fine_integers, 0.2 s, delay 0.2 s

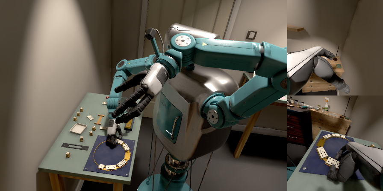R 333 -138 6, -31 28 -91, 75 66 -5, 13, tips 18 27 107, 18 65 108, 6 45 64. L 493 276 583, 77 -25 -59, -33 -94 -3, 96, tips 15 12 123, 21 -106 124, 4 -106 125. Base. Camera 635 672 863, -40 -75 -52, -91 41 9
33262,-13808,643,-11313,-24780,-1855,1307,1778,2682,10712,1807,6491,10784,645,4486,6438,49287,27616,58285,26487,-4654,13583,9600,1514,1196,12310,2121,-10563,12425,409,-10617,12530,0,0,0

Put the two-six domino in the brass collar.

34599,-15203,2805,-11429,-24745,-1883,2078,1678,2182,10712,1707,7091,10784,645,4486,7038,49276,27609,58298,26487,-4656,13586,9600,1513,1192,12311,2121,-10561,12426,409,-10614,12531,-26,-11,-2
